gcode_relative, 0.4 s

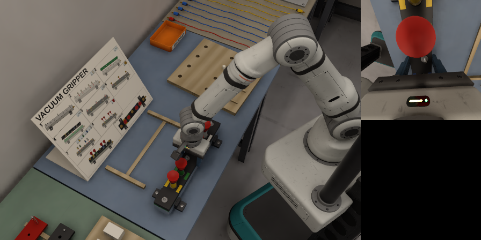R 287 409 59, 0 0 -100, 87 48 0, 56. Base. Camera -238 788 1177, 49 -32 -81, -54 -84 0

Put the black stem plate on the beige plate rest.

G91 G1 X-0.3 Y0.3 Z23.0 A0.0 B0.0 C0.0 S45.9
